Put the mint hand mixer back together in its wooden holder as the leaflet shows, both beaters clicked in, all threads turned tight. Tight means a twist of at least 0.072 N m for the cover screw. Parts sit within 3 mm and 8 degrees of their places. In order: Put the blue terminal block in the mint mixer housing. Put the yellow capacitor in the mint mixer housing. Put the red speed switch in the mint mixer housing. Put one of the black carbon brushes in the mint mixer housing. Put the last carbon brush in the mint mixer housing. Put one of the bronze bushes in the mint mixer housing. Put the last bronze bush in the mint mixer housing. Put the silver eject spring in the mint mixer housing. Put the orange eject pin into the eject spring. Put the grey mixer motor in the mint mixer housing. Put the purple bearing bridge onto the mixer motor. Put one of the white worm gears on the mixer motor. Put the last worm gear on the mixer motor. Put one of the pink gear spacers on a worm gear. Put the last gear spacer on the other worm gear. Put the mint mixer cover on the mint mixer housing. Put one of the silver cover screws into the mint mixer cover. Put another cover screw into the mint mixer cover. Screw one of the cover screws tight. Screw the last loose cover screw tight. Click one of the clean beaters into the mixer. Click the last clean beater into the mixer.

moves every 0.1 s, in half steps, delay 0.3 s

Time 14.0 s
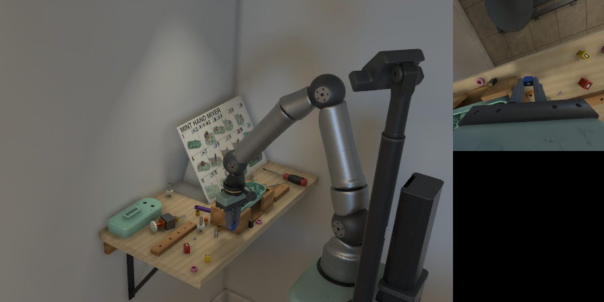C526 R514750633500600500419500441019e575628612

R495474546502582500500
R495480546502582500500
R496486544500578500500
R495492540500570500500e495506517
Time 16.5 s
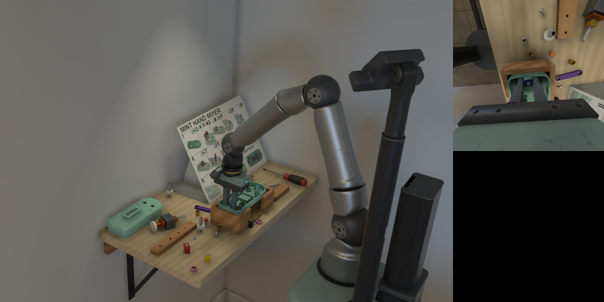C526 R513749653500600500417500556019e571631617

R500492500
R500476500
R500456498
R499442496500498500500
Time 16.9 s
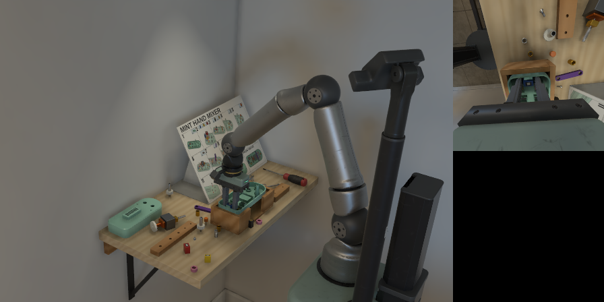C526 R513749653500600500417500556027e572631617

R494432481500492500500
R486430458500484500500
R479446433500476500500
R474474415500470498500
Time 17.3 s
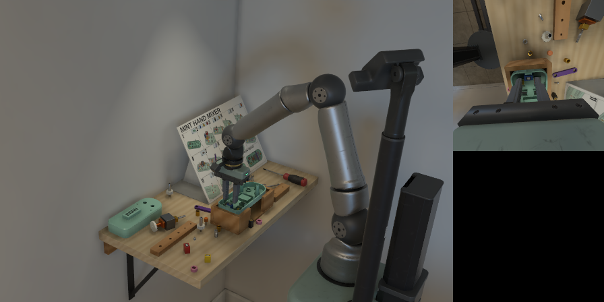C526 R513738652500600500416500555027e576628611

R470500408500468498504
R468516408500468500500
R471530410500468500500
R473542413498468500500
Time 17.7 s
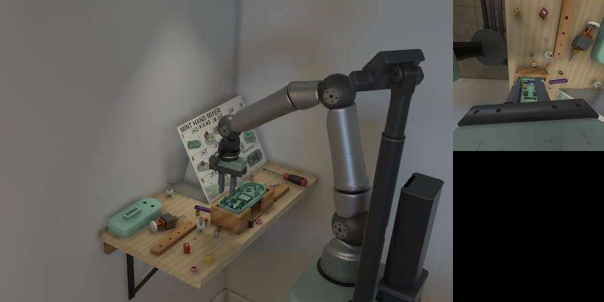C526 R507729636500600500407500538027e578625603

R474550419498470500500
R475558423500472500500
R477566433500476500500e451518520
R481572445500480500500e445522523
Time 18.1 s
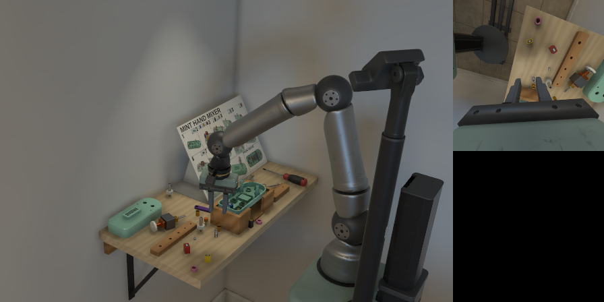C526 R501736617500600500401500514031e573627602

R489568461500486502500
R494552479
R499532494498498500500
R500514500
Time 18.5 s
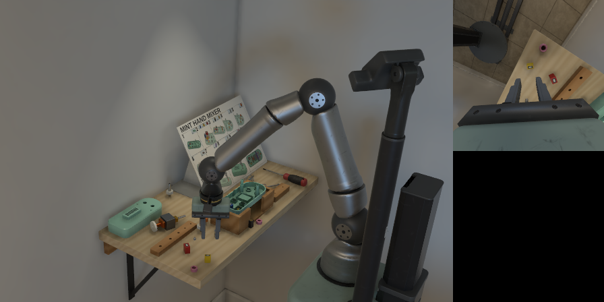C526 R497751603501600500400501497031e561631606

hold
hold
R500516500500502500500
R500532498
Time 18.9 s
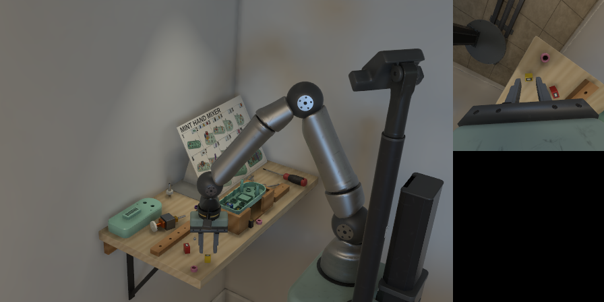C526 R496757602500600500400500495031e558633607

R500532498502502500500
R500524498
R500514500
hold
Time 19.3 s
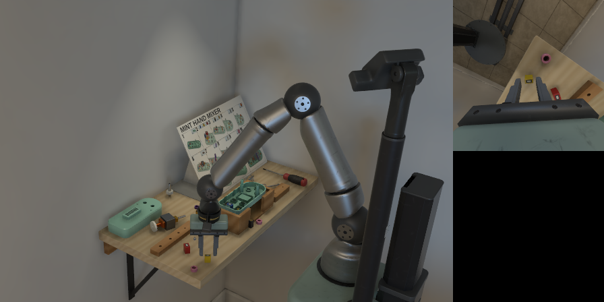C526 R496762601500600500400500496031e555635608

hold
R500498500500500500469
hold
hold
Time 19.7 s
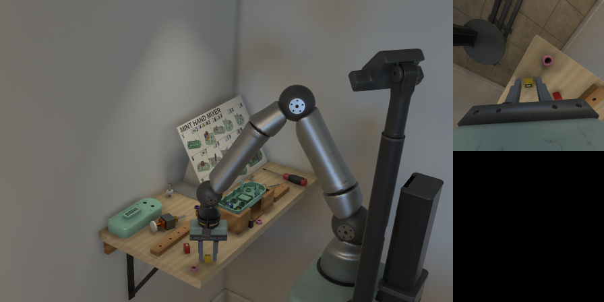C526 R496764601500600500400500496031e553636608

hold
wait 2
R500480500
R501458506500498500500
R511436524500488500500
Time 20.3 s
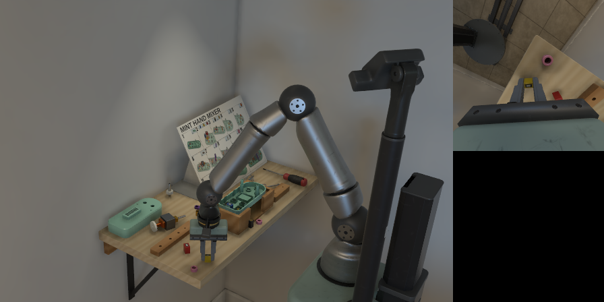C526 R496764601500600500400500496018e553636608

R521424547498476500500
R532430569498464500500
R539444584500456500500
R542458592500452500500
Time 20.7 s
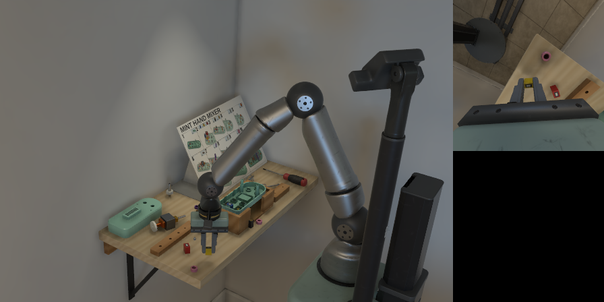C526 R497753605500600500401500490018e564630607

R544466593502450500500
R543476598502448498500
R543484600500448498500e529500525
R545492599500450500500e526504532
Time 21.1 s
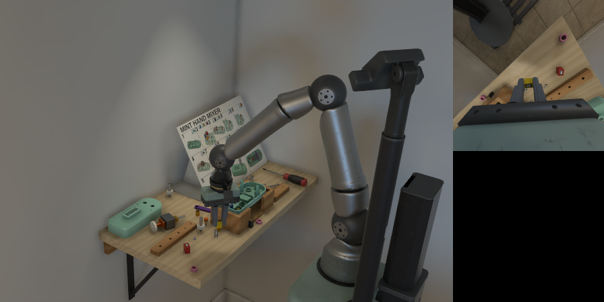C526 R506741624499600500409499458018e577626607

R544500593500452500500
R532512569502462500500
R518520543502476500500
R510514519
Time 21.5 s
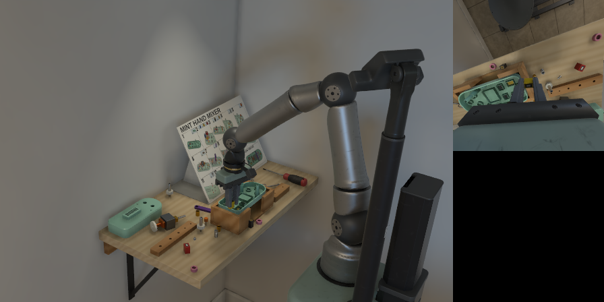C526 R516738645500600500432499427018e582627613

R503504506500496500500
R500500500
hold
R500502500
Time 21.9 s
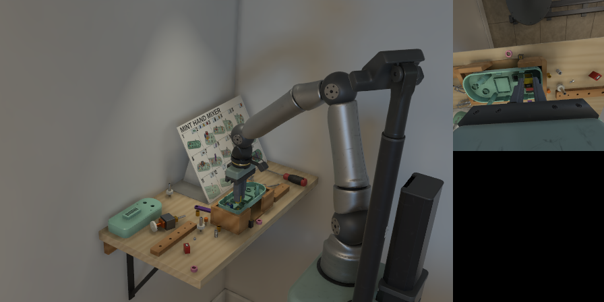C526 R520741653500600500444500417018e582628617

R500510500
R500518498
R500522498
R500522500502500502500
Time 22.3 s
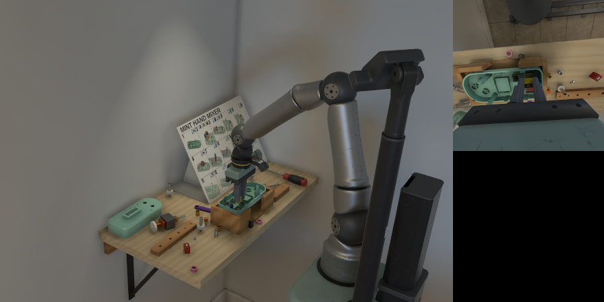C526 R520742653500600500444500417018e582628617

R500518500
R500512500
R500510500
R500512500
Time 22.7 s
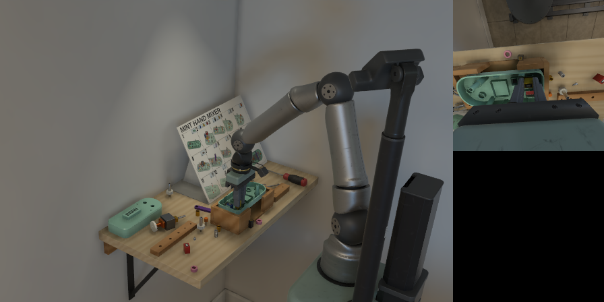C526 R520747653499600501444500417018e581629619

hold
hold
hold
R500500500500500500510
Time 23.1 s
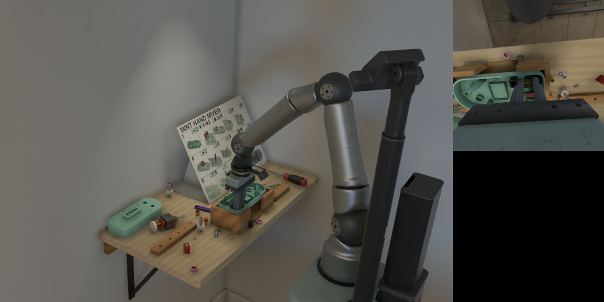C526 R520749653499600501444500417018e580630621

R500500500500500500508
hold
hold
R500490500
R500474500
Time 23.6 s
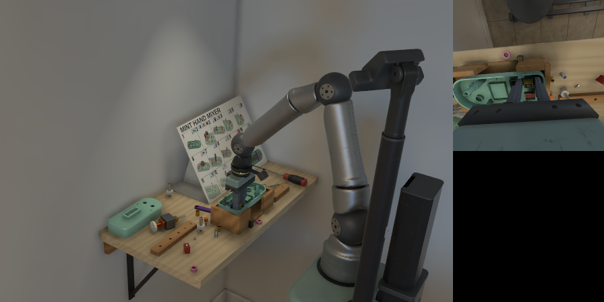C526 R520749653499600501444500417026e580630621

R495454495500496500500
R485438487500490500500
R467444468500478498500
R445464445500464498500
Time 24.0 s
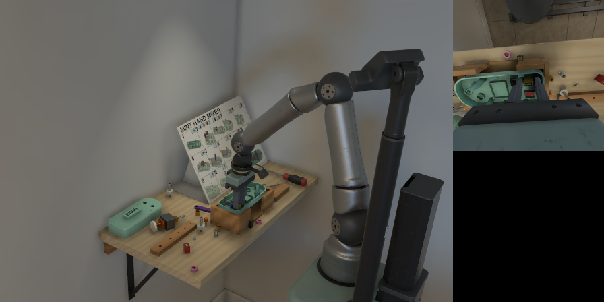C526 R520745653499600501445500417026e582628617

R428486432500454500505
R425504429500450500500
R427520428498450500504
R428530430498452500500e448526536
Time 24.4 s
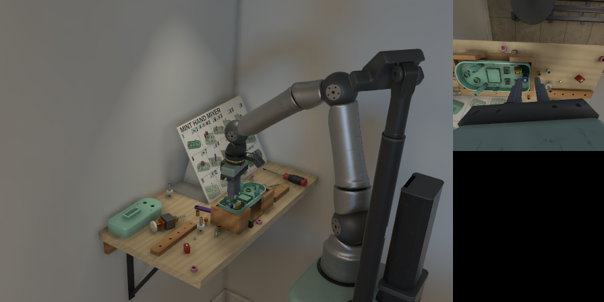C526 R509735642500600501468501405031e580628613

R430536432500454500500e442532538
R430542434500456500500
R435550437500458500500
R442558444500460500500
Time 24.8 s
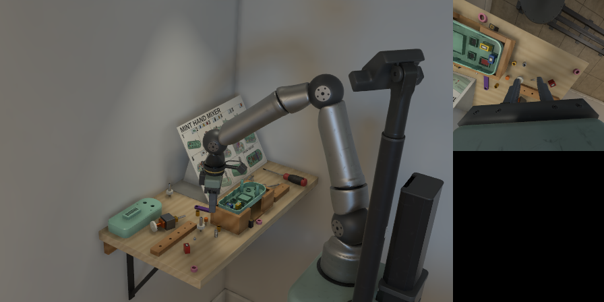C526 R495739629500600500500500400035e569633621

R455558458500470500500
R473550477498484502500
R490532490498492502500
R497514496
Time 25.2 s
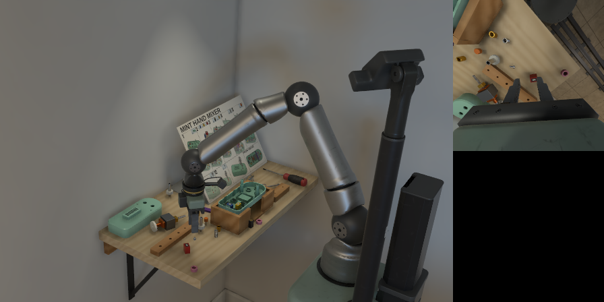C526 R481751616501600500531500405035e553642625

R500502500
hold
hold
R500500500
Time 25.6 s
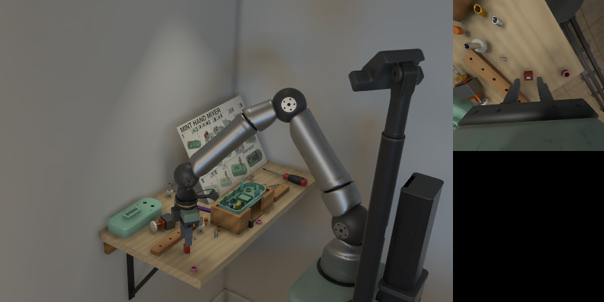C526 R478757613500600500536500407035e550645626

R500502500
R500516500502504500500
R502532498502506500500
R500534498500504500500
R500526500
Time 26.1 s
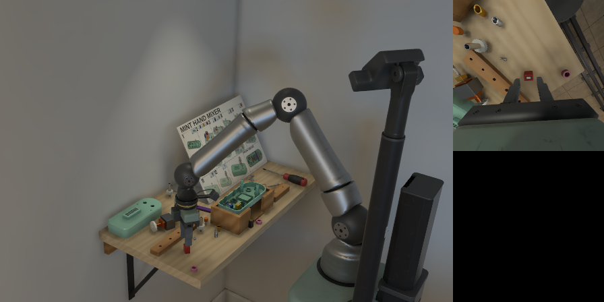C526 R479757614500600500536500407035e550645626

R500514500
hold
hold
R500500500500500500465
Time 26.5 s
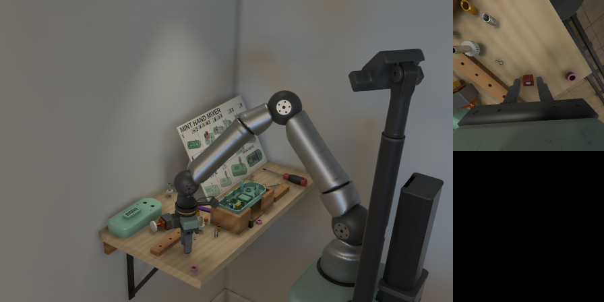C526 R479764613500600500533500406035e547647626

hold
hold
hold
hold
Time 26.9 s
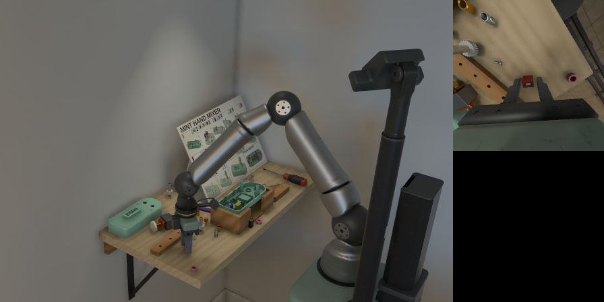C526 R479764613500600500533500406021e547647626

hold
R500478502
R503456506500502500500
R514434522500512500500
R528424539500524498500
R542428559500534500500e566462495
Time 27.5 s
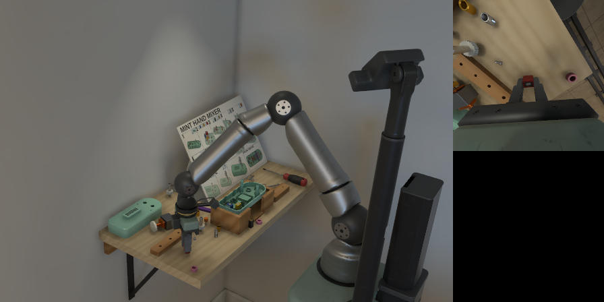C526 R479761614500600500533500406021e550645626

R549442574500542500500e566466495
R555456583500548500500
R557466585500550500500
R562474588500550498500
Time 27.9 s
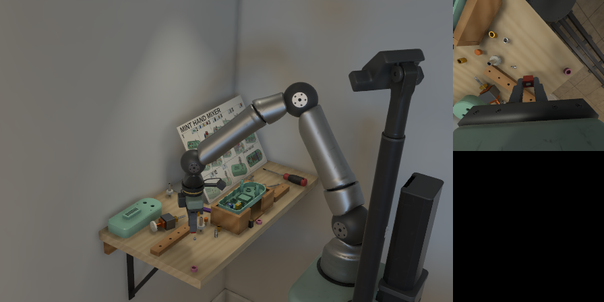C526 R487744626500600500508500400021e564636624

R560482588500550498500
R558492589500550500500
R557500583500548500500
R545510563500536500500
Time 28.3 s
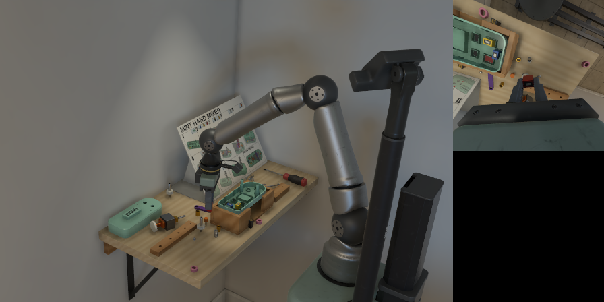C526 R499738643500600500475500403021e574632621

R526518540502522500500
R512514518502510500500
hold
R500500500500500500500
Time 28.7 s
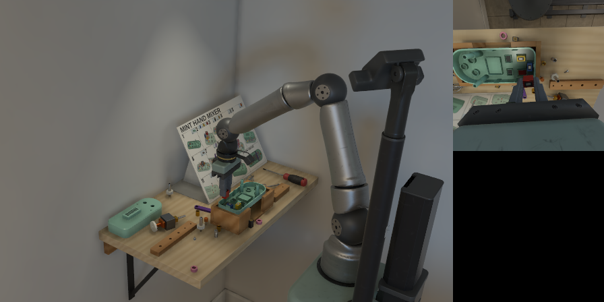C526 R510739658500600500446500416021e577632623

hold
hold
hold
R500510500
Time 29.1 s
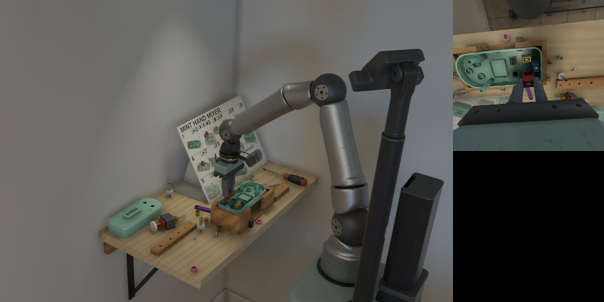C526 R510740660500600500444500417021e577632624

R500522500
R500526500
R500524500
R500520500
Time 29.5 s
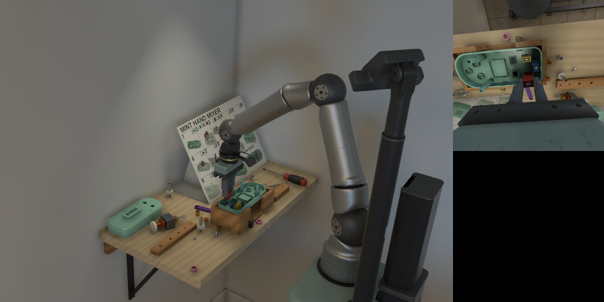C526 R510742660500600500444500417021e576633625

R500516500
R500512500e500506512
R500512500
hold
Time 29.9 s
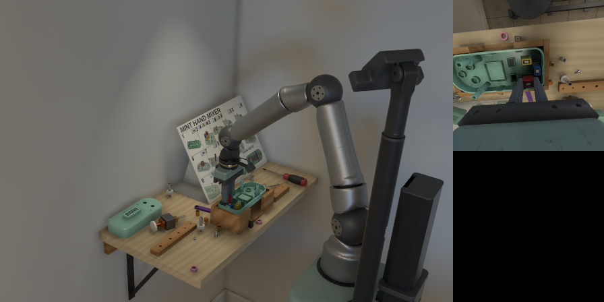C526 R510747660500600500444500417021e575634627

hold
R500502500500500500510
R500502500500500500508
hold
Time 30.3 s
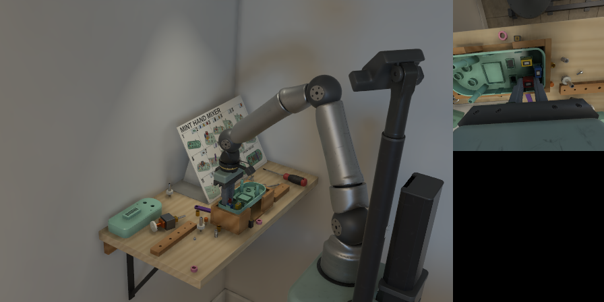C526 R510749660500600500444500417021e575635628

hold
R500496500
R500482500
R500466500
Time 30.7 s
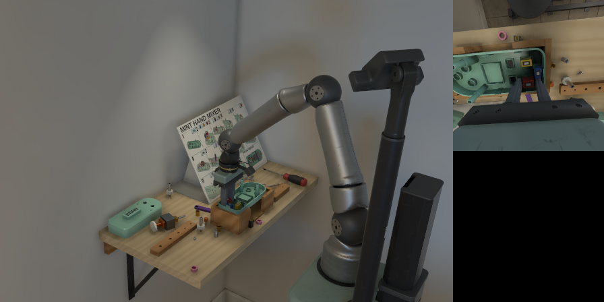C526 R510749660500600500444500417029e575635628

R499446504500502502500
R500432512500504500500
R500432533500512500500
R499444559500520500500
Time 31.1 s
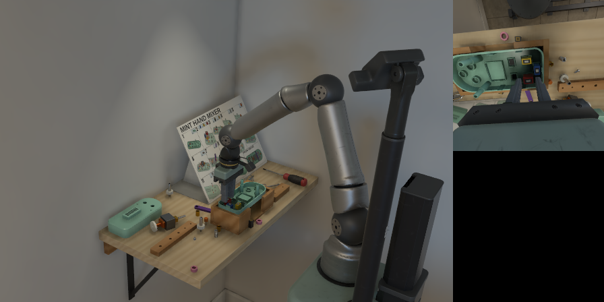C526 R510740661499600500443500418029e577632625

R501482579500526500500
R502524585500528500500
R501556579500526498500
R500572565500522500500
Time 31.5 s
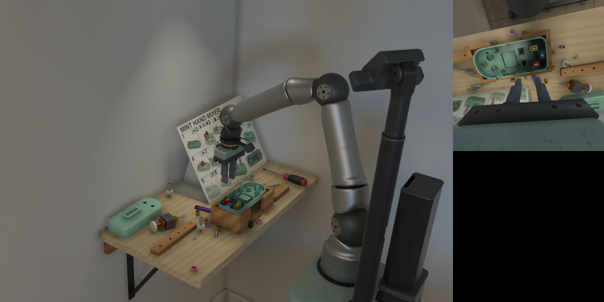C526 R510731672499600500433500426029e578633626

R499582547500516500500
R500582533500510500500
R499566518e486530535
R502544508502502500500e494520523
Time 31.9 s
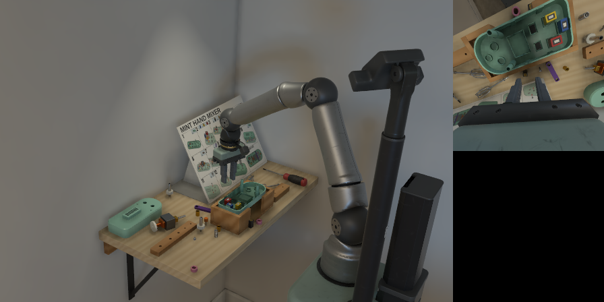C526 R511746686500600500421500438029e572641638

R500522502e498508509
hold
R500500498
hold
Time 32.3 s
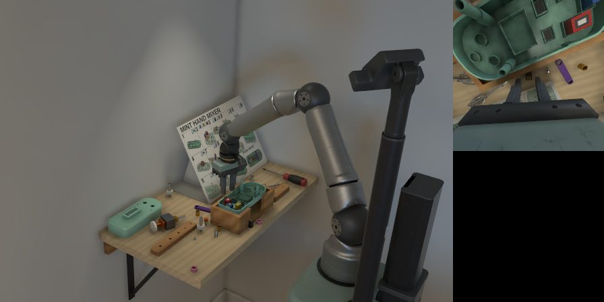C526 R511756689501600500420500440029e570646644

R500504500
R502518500
R502532498500498502500
R500534498
R500526500
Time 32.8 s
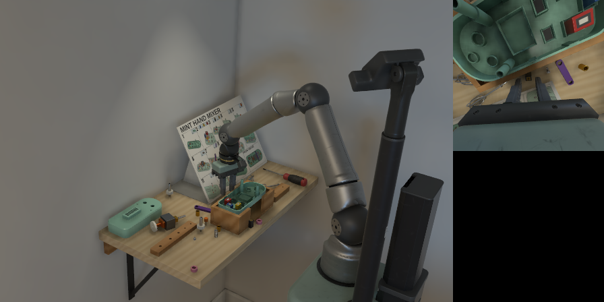C526 R511757689500600500420500440029e570647644

R498514500
hold
R500500500
R500500500500500500471
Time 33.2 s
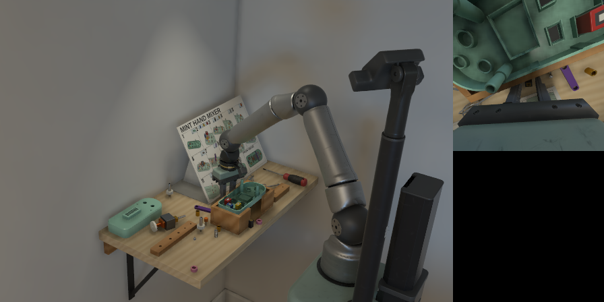C526 R511763688500600500420500439029e568649646

hold
hold
hold
hold
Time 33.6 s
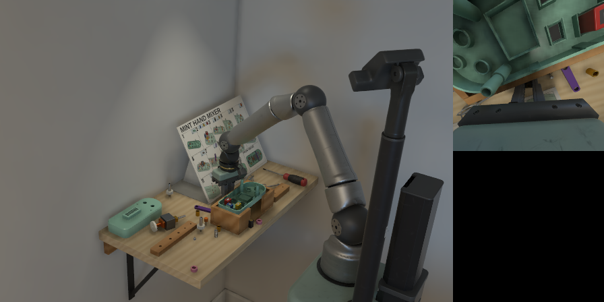C526 R511764688500600500420500439014e568649646

hold
R500484500
R500466500
R502448498500502500500
R501436496498508500500
R505424483498526500500
